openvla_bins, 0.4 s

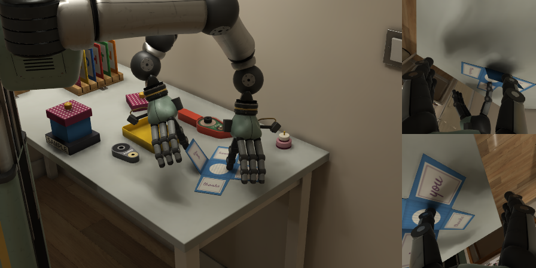R 103 94 1417, -7 99 14, 33 15 -93, 126, tips 0 -76 144, 23 74 147, 0 74 147, -23 74 147. L -60 45 1424, 34 93 13, 25 -22 94, 126, tips 0 75 145, 23 -74 146, 0 -74 146, -23 -74 147. Base. Camera 807, -2 -88 -48

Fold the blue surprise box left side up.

130 128 127 128 128 128 240 128 128 128 128 128 128 128 128 128 128 128 128 170 136 114 152 115 106 255 128 128 128 128 128 128 128 128 128 128 128 128 128 128 128
